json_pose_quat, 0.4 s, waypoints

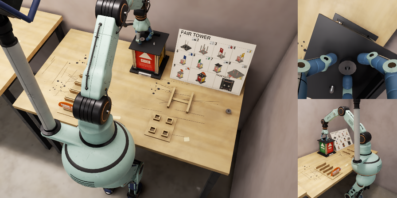R 581 17 223, 1 1 -100, 100 -5 1, 41, tips 0 -28 147, 24 14 146, -25 15 147. Base. Camera -462 -406 1252, 53 20 -82, 33 -95 -2
{"arm": {"position": [0.581, 0.017, 0.223], "rotation": [0.000, -0.725, -0.689, -0.004], "gripper": 0.041, "thumb": [0.000, -0.028, 0.147], "index": [0.024, 0.014, 0.146], "middle": [-0.025, 0.015, 0.147]}, "base": [0.000, 0.000, 0.000]}

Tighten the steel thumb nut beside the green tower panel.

{"arm": {"position": [0.581, 0.017, 0.224], "rotation": [-0.003, -0.344, -0.939, -0.003]}}
